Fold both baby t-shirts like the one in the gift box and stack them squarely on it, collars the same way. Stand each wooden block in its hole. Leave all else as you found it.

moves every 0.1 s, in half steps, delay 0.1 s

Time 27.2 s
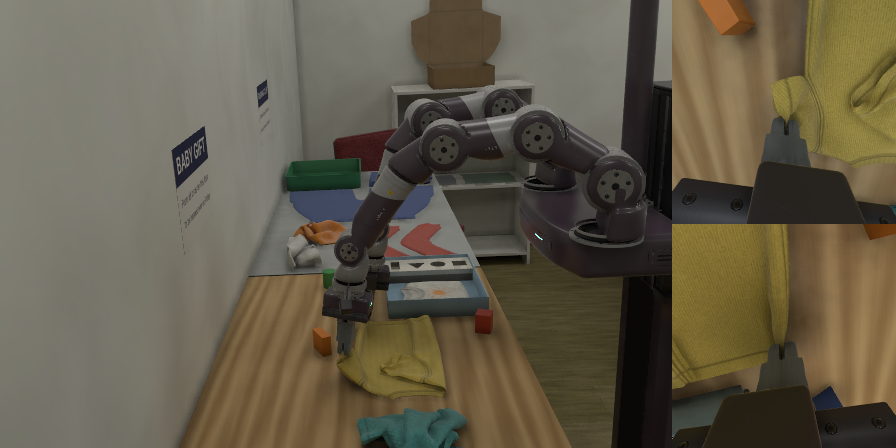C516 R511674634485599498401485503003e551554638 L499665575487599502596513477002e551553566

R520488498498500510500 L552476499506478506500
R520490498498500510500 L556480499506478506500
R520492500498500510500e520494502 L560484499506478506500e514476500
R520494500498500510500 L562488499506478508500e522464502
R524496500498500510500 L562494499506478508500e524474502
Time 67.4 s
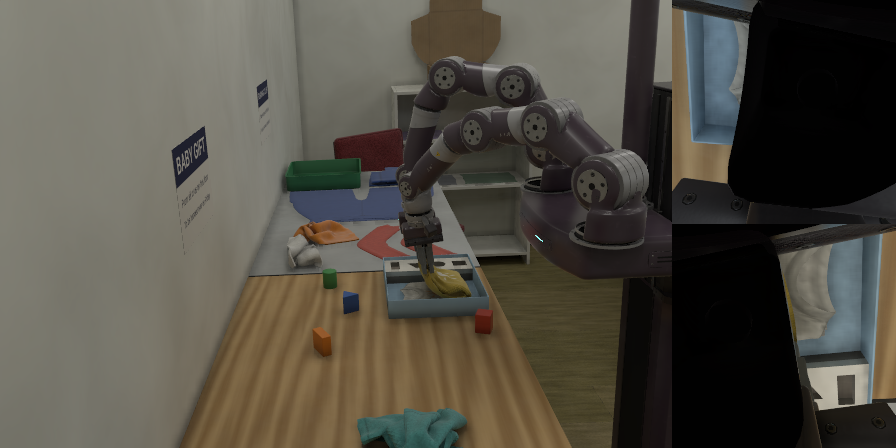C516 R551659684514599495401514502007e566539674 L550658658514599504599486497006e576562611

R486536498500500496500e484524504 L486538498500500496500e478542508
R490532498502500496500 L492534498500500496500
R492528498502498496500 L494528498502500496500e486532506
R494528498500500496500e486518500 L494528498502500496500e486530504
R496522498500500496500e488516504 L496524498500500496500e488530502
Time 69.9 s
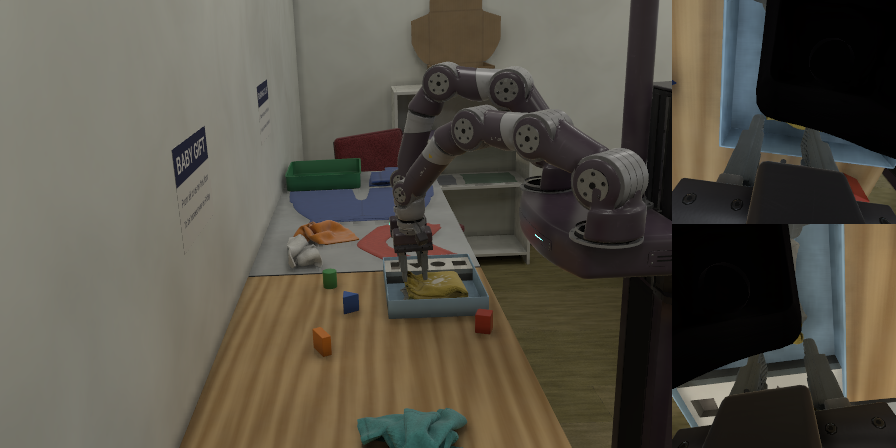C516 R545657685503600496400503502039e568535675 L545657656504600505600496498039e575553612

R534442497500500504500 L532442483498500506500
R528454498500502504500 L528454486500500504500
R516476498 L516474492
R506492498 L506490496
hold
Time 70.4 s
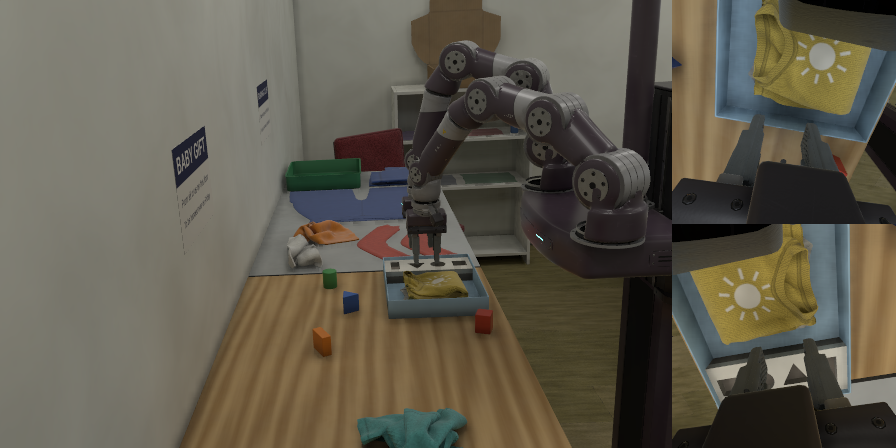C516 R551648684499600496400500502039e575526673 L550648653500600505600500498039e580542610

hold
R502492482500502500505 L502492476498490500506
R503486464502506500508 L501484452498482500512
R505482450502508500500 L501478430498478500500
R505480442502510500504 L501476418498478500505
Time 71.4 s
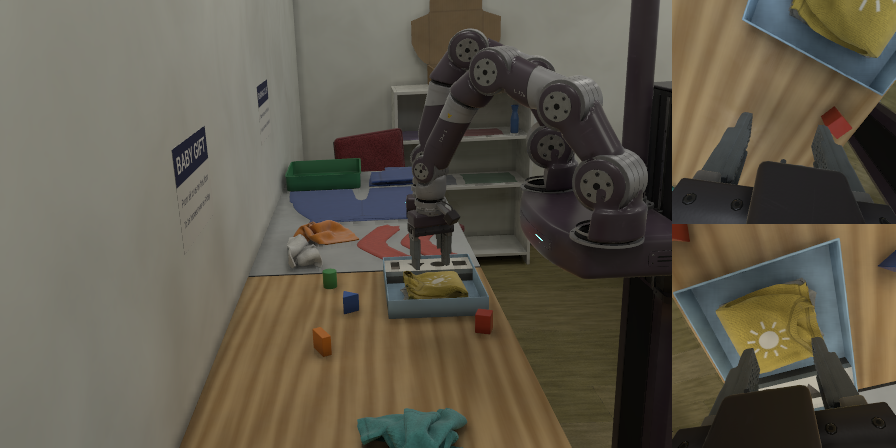C516 R552640661500600499401500514058e578518656 L549638619500600502596499528067e580524590

R503482426500508500504 L500482390496478500505
R501486432500508498500 L500484394498476500500
R501490434500506498503 L498488396498472498504
R499492436498504500500 L494492396496468498500
R499492436498504500503 L494494394496468500503
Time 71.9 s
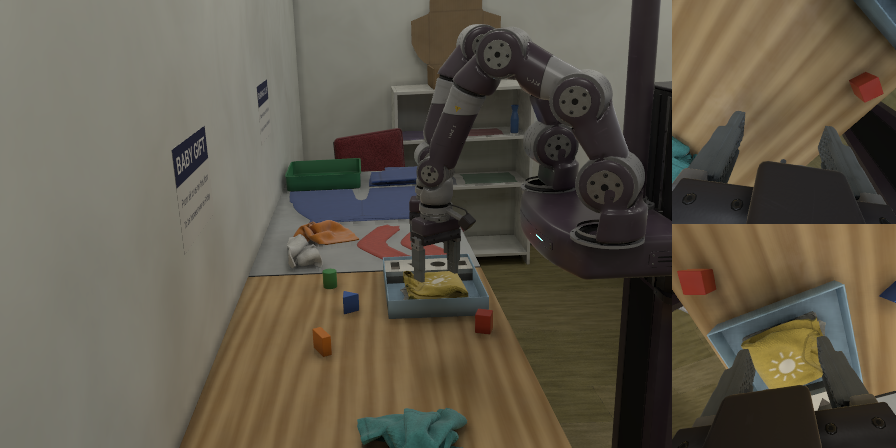C516 R552637643500600501402500520065e581516644 L548635592501600501586499551076e579516575

R501492438498504500500 L492494394498468500500
R501492438498504500503 L492494394498466500504
R499494438498504500500 L492494392498466500500
R499496440498504500503 L492494392498466500504
R501496442 L490494394498466500500
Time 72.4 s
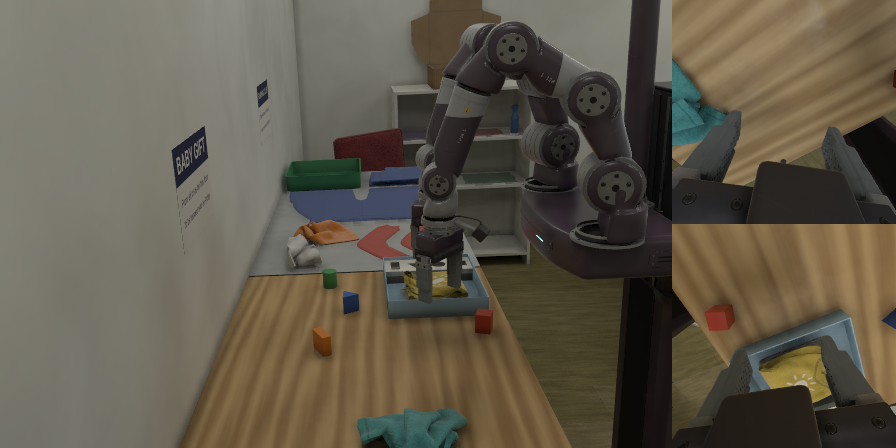C516 R552636627500600501403500524074e582516635 L546633564500600502567499574087e578514559

R501494444498502500503 L490496398496468500503
R499496448498504500500 L490498402496468500500
R499496450498504500504 L492498404498466500503
R499498456 L495498410498466500500
R499498458498502500504 L497498416496468500500
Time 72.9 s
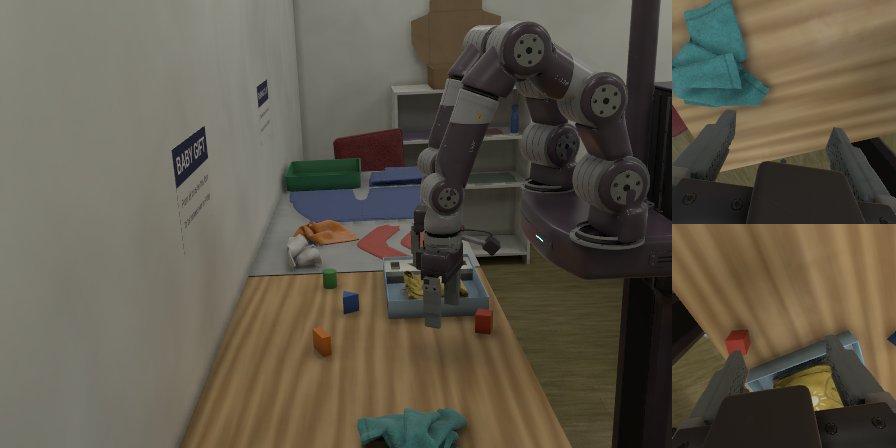C516 R552635613500600500404500527081e583517628 L544633538500600502542498591093e577514544

R501498462 L499498420496470500500
R501498464498502500505 L499498424498470500500
R501498466 L499498428498470500500
R502498470500500500504 L499498432498470500500
R502498476 L499498444498470500500
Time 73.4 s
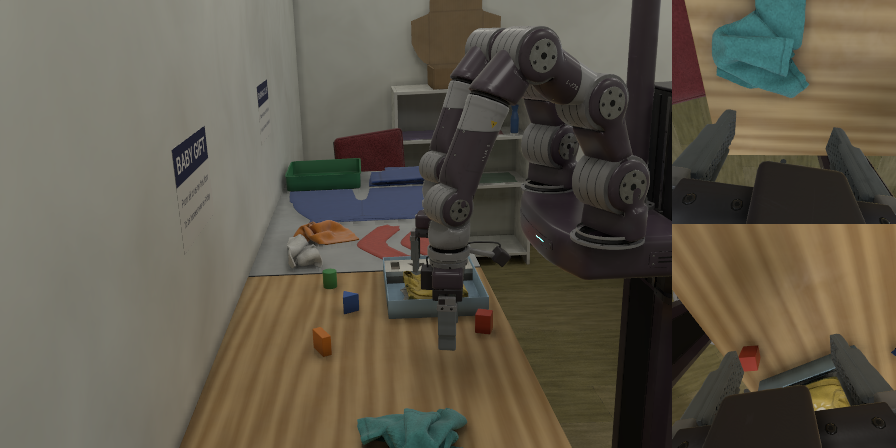C516 R551635604500600500404500528094e583518623 L543633519500600501515499599093e577516533

R502500482 L499498456498474500500
R500498490 L500498474498484500500
R500498498
hold
hold
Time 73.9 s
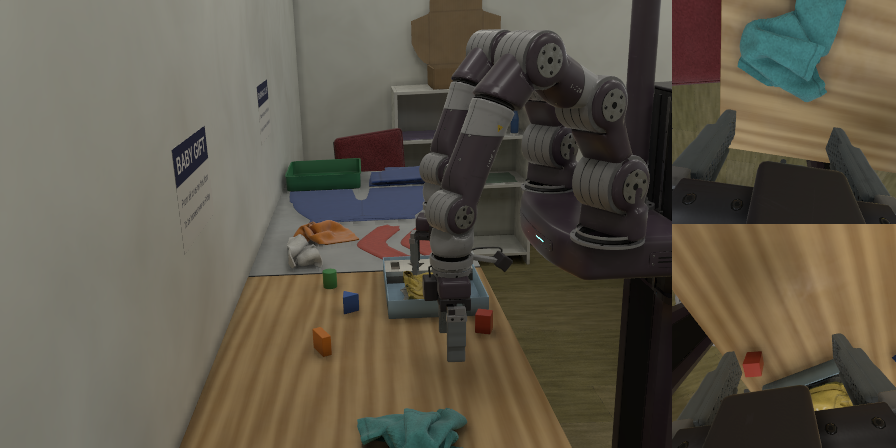C516 R551635601500600500404500528094e583519621 L543633512500600501502499600093e577517530

hold
L502498502
R504498504 L502498504
hold
hold
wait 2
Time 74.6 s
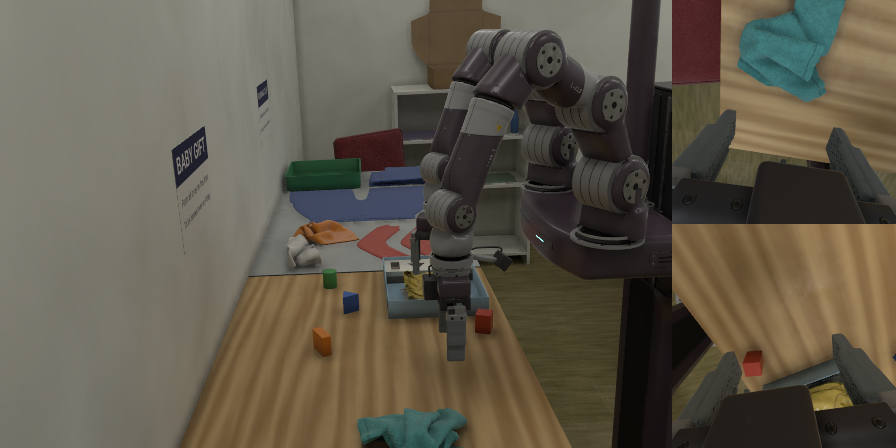C516 R552635601500600500404500528094e583519621 L543633513500600500503500600093e577517530

L500510508488504502490
L496522516476508502479
L490534528472510502500
L487540534472510504489
L485548538472510506500
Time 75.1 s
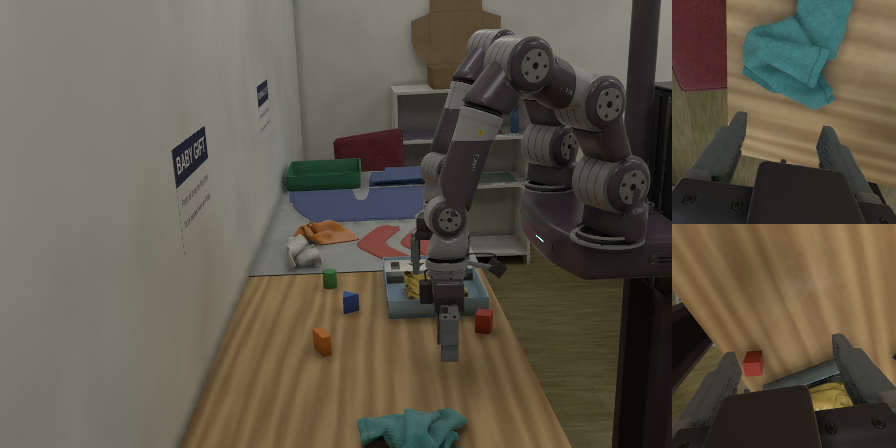C516 R552635601500600500404500528094e583519621 L541640517498598482509518598061e573521538

L485550538472510506489
L487552536470512504500
L488552530470512504489
L490550522472510504500
L492546514472510506500
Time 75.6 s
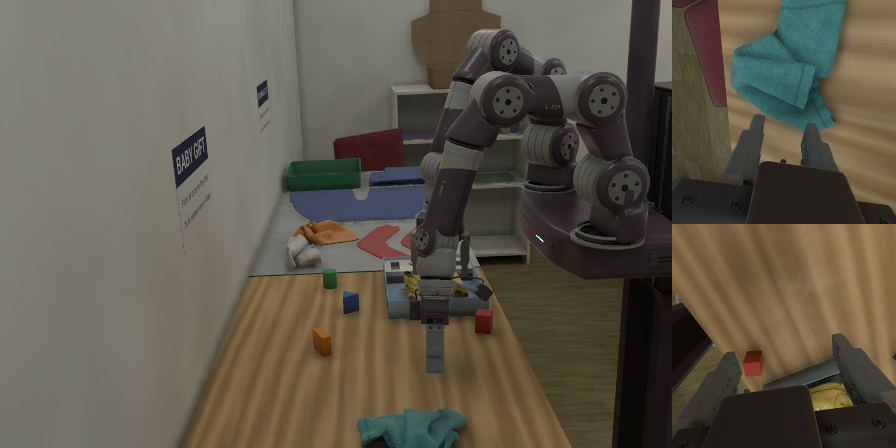C516 R552635601500600500404500528094e583519621 L537654525492590458517543589039e570538551

L496542504476506506500
L500540498482502504496
L502540496484500504500
L502540494484500504500
L500534494484500504500
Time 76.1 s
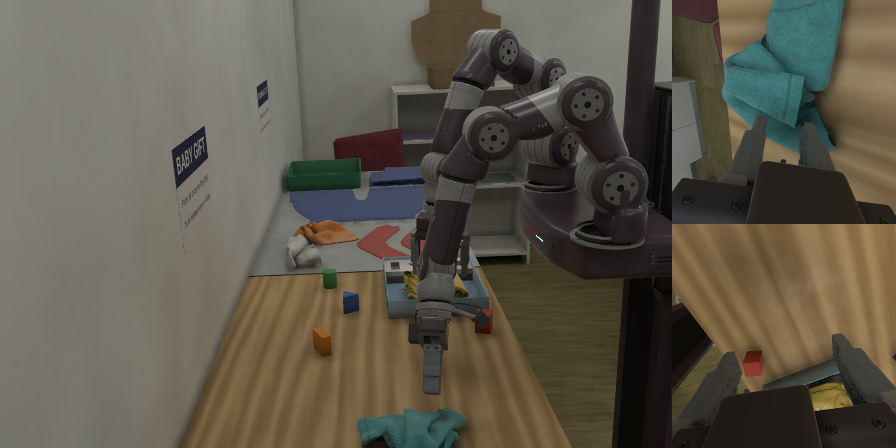C516 R552635601500600500404500528094e583519621 L536666525488581443518558579035e567554557

L500528494486500504500
Re498500500 L502522494e504536506
L502518496496502502500
L502514496
L502510498
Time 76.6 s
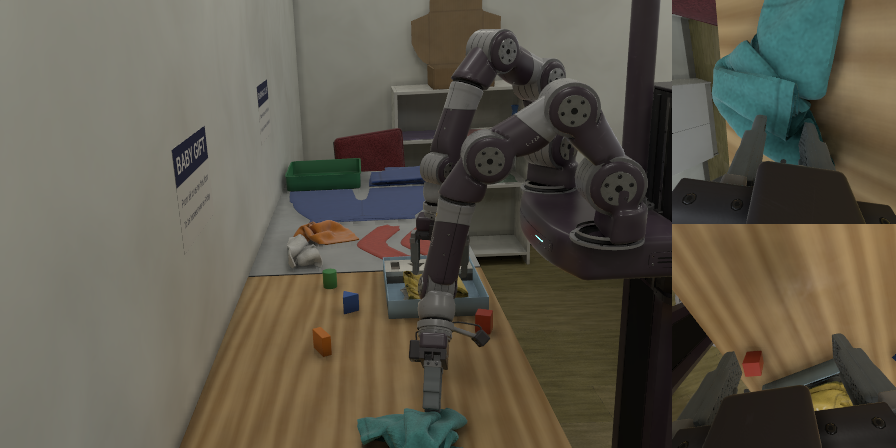C516 R552635601500600500404500528094e583519621 L536672523486577437517564575035e567562558

hold
L502500500
hold
L502498500500500500497
R502498500500500500495 L502496502
R502500494500502500500 L502490506504500500503
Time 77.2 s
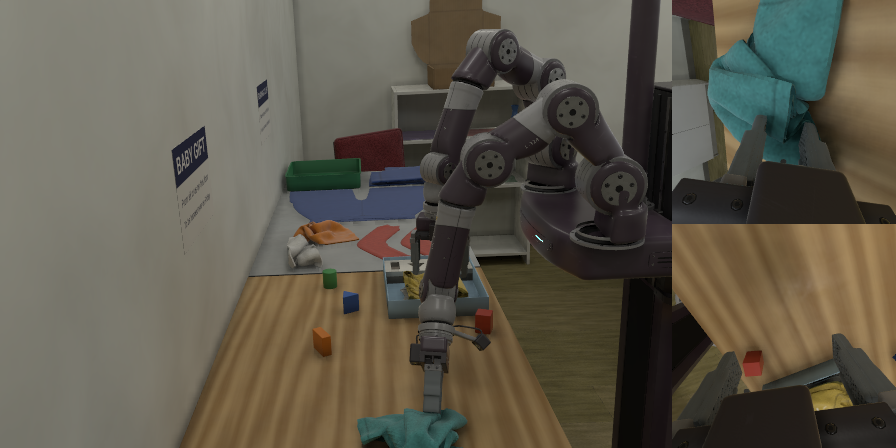C516 R552635601500600500404500528094e583519621 L536673523486577437517564575032e567563558

R502502486500506500489 L504480508506500500505
R504504478498508500500 L504472510508500498500
R506506474498508500495 L504468512508500498500
R506506470500506502500 L504464512508500498500
R503506468500506502495 L504462510508500496505
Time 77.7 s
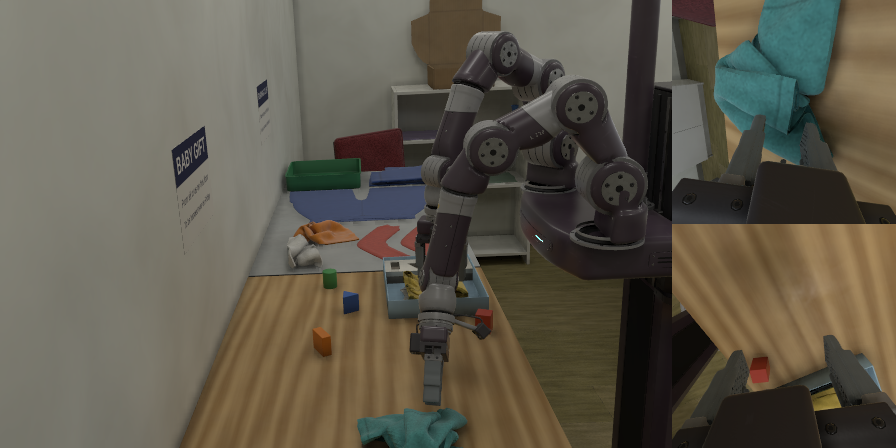C516 R552637596500600500406500533078e583521618 L537667526486580442518559578037e569554558

R503506466500508500500 L500460504510506494500
R503508464498508500495 L496460496512514492506
R501510460498508500500 L490460486514520488500
R501510456498510500495 L486458478516526484505
R499512450496512500500 L480456470518530484500
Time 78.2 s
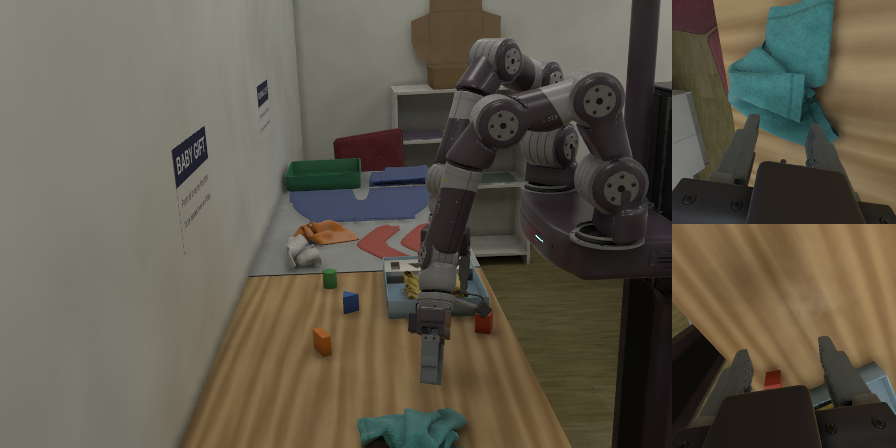C516 R552639586500600500408500540063e582525611 L535656525487587453532548582054e571541551

R499514446496514502495 L475454462518530484505
R497518440496516502500 L471454456516528484500
R495520436496516502495 L469456457516528484505
R495522432494516502500 L469458457516530484500
R497522430494514502495 L469460459516530484506
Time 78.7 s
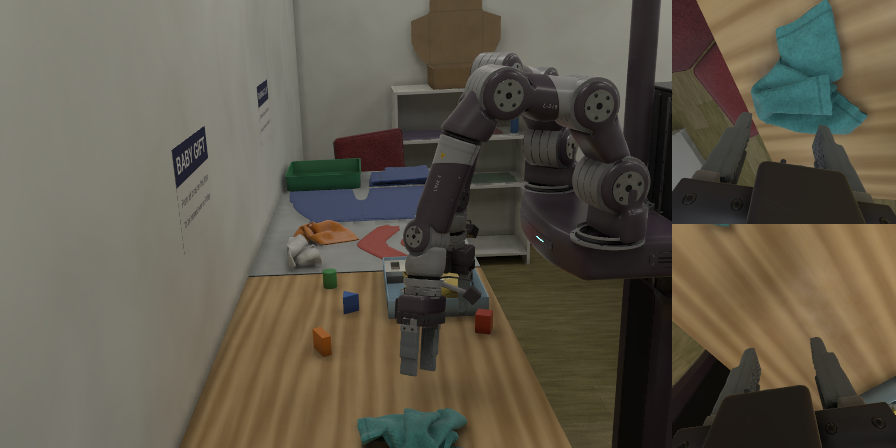C516 R551644570499600498415500552053e581533602 L528645514490595472559528576063e565528538

R495524428494514502500 L473466466516530484500
R495526430496516502495 L478474476516530486503
R493528432494516502500 L482480486514528490500
R493528438494516502495 L484486492510526494504
R493528446494516502500 L486488494506522496500
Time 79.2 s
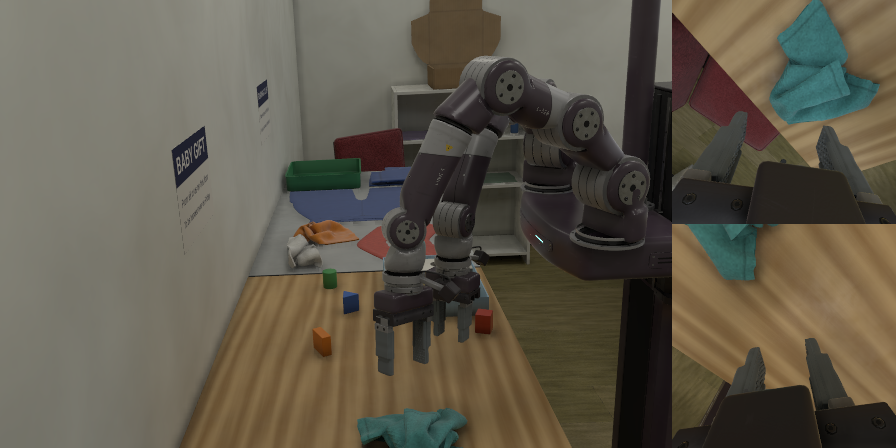C516 R549652551497600495423501564038e581545591 L521639507497599487579510560076e564527530

R493528452496514502500 L486490494504520498503
R493532460496512502500 L488490494504520498500
R493534466496510502497 L490490494504522498504
R494536472496508500500 L490492496504522498500
R492538474 L490492498504520498503
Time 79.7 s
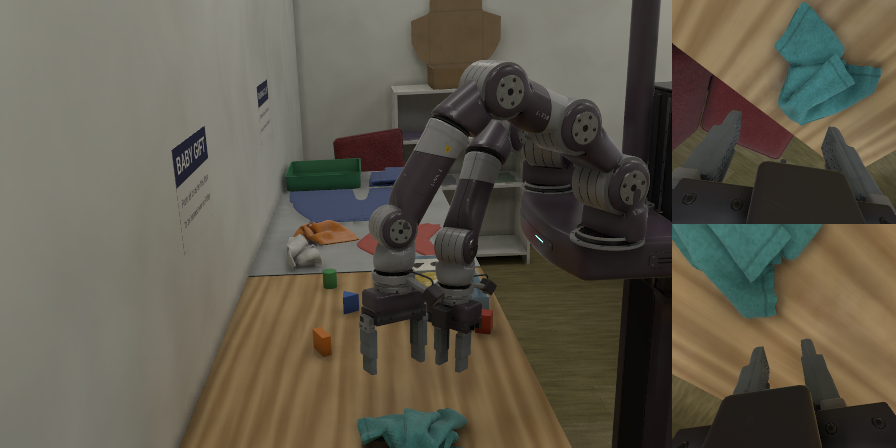C516 R547660540495600494431501573035e580558586 L518637505498600492590505543083e563528528

R490542478498504500500 L492492498506520498500
R490542480 L492494498506520498504
R492542482498504502500 L494494498504520498500
R492538484498504502497 L496494498504520498503
R492532488498504500500 L496494500504520498500
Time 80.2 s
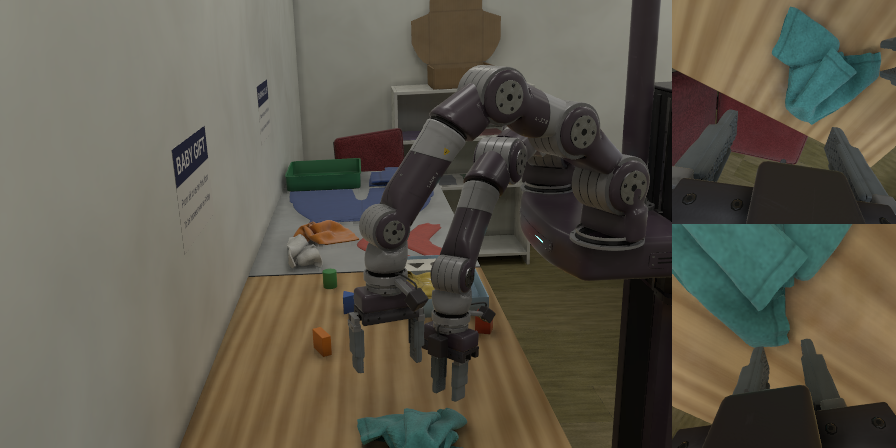C516 R545672534495600493434502575035e579573583 L515636504499600497597501526093e562530526

R494526492498504500500 L498496502504518498500
R498514496 L498496500502512500500
hold
hold
hold
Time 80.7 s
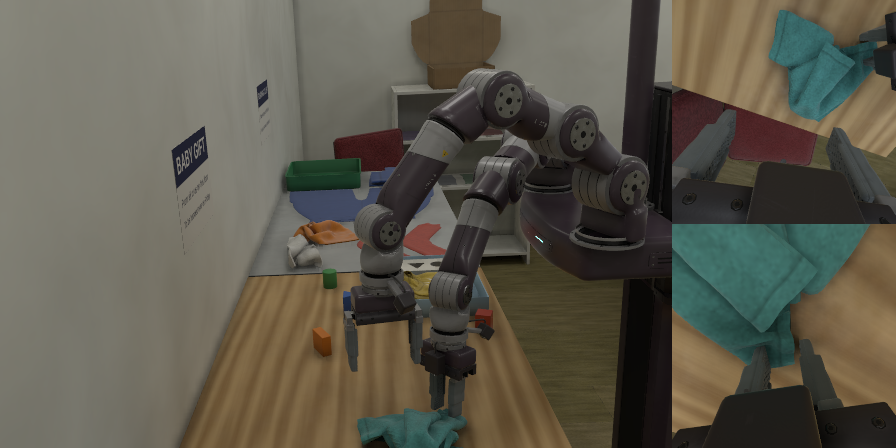C516 R543677532495600493436503577032e579579583 L514635503500600500599500515093e562531525

R500498502
hold
hold
hold
R502502502
R504508504
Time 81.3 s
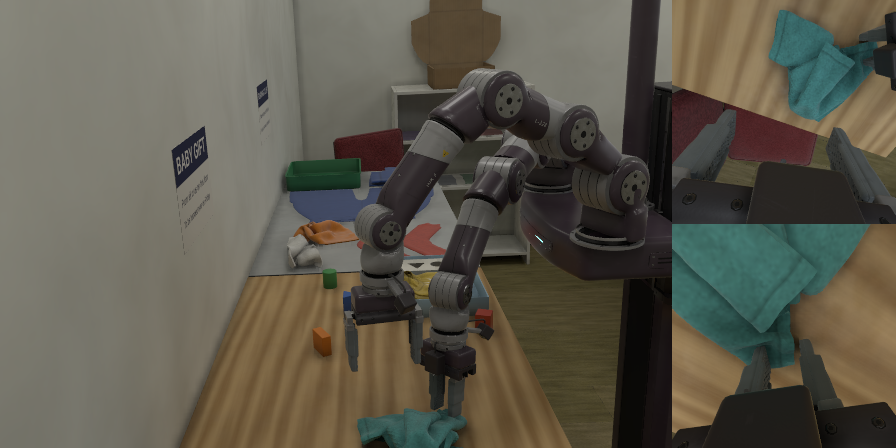C516 R543677532495600492436503577032e578579583 L514635503500600500599500515093e562531525

R504510504
R504512504
R502510504
R502508504
R502502502
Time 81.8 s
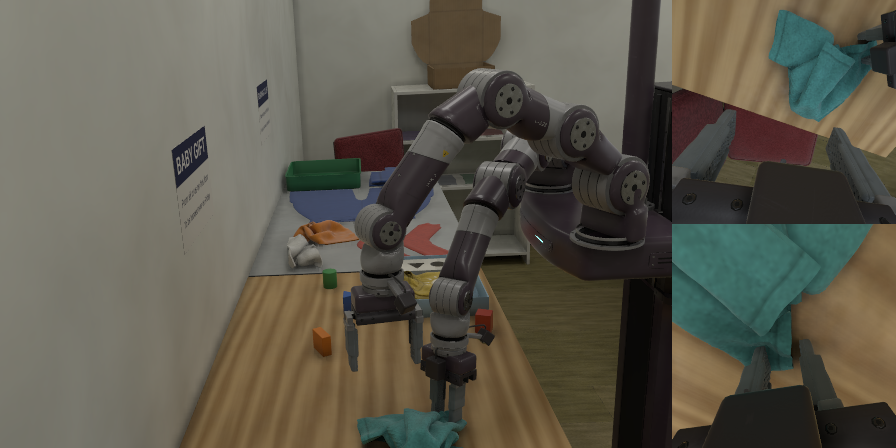C516 R543680532495600492436503577032e579582583 L514635503500600500599500515093e562531525

hold
R502500502500500500495
R504500502
R504500502500500500495
R504500500
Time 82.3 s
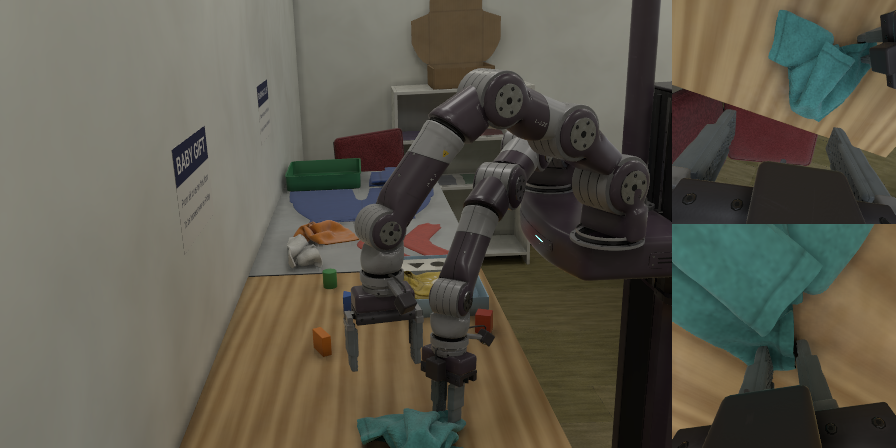C516 R544680532495600492436503577022e579582583 L514635503500600500599500515093e562531525

R504500498502500500495
R506500498
R508500498500500502495 L502498502
R508500498
R508500498500500500494
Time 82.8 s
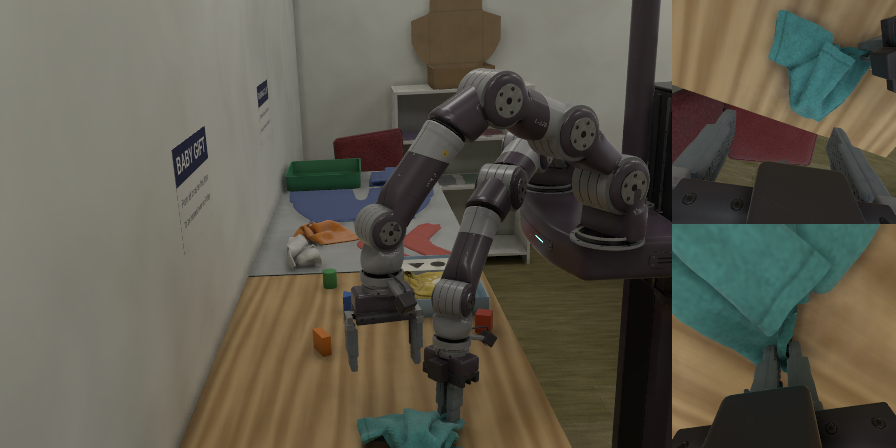C516 R545680531495600493436502577012e579582582 L514635503500600500599500515093e562531525

R508500496500500500494
R506502496
hold
hold
R504500502
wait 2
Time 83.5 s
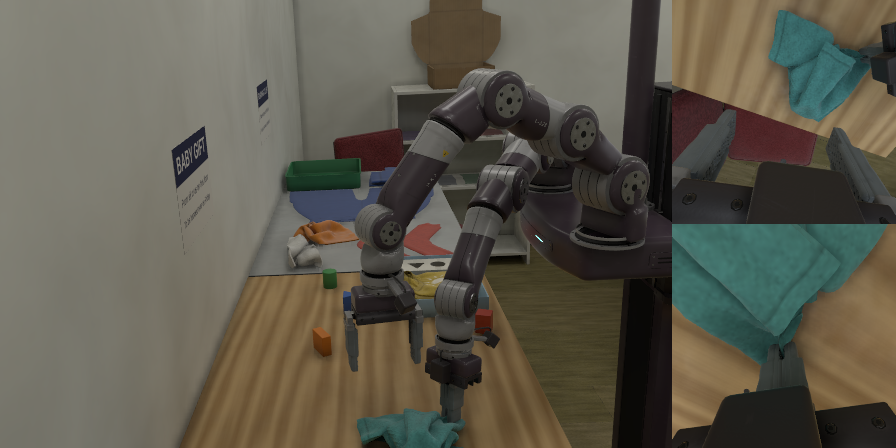C516 R545680530495600493436502577003e580583582 L514635503500600500599500515093e562531525

R506490506502502498500
R506480510506504496500
R506468512506504496500
R508462514506504496500
R508462516506504496500
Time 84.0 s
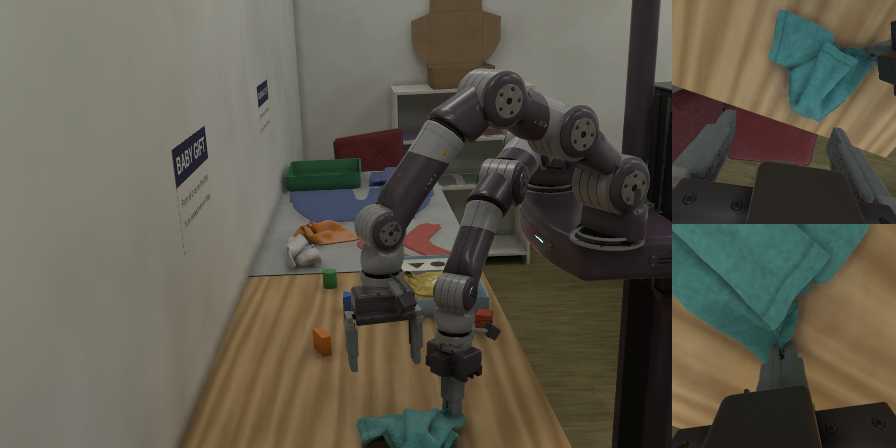C516 R546674532498600497438501579003e580577582 L514635503500600500599500515093e562531525

R510466518506506494500
R512472522504508496500
R516478526502510498500
R520478530502510500500
R525480536502510500500
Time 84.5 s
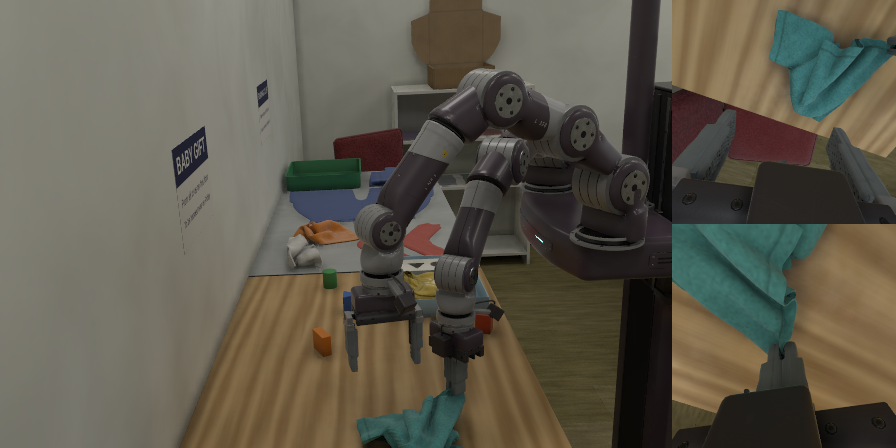C516 R550668537500600499444500583003e580566583 L514635503500600500599500515093e562531525

R529480540500510500500
R533482543500510500500
R537482545500510500500
R537484547502510498500
R537484547502512498500
